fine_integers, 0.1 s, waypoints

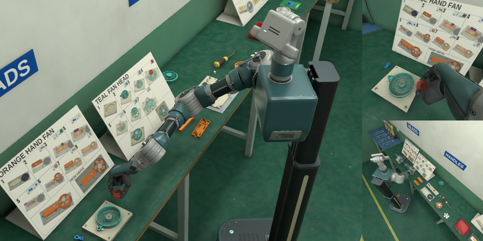R 624 145 77, 18 40 -90, 91 -42 -1, 14, tips 16 28 124, 16 68 125, 7 46 62, -10 43 56, -22 41 51. Base. Camera 419 1184 1337, -2 -75 -66, -100 3 0
62372,14533,7729,-23957,-15206,-5456,1370,1608,2787,12389,1556,6754,12514,658,4559,6245,-1025,4300,5629,-2176,4144,5103,0,0,0

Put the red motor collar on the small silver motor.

65284,20388,5850,-24074,-15064,-5577,23,2009,6787,10489,2288,2554,10321,661,4481,6330,-1060,4253,5582,-2136,4141,5100,2,0,-2
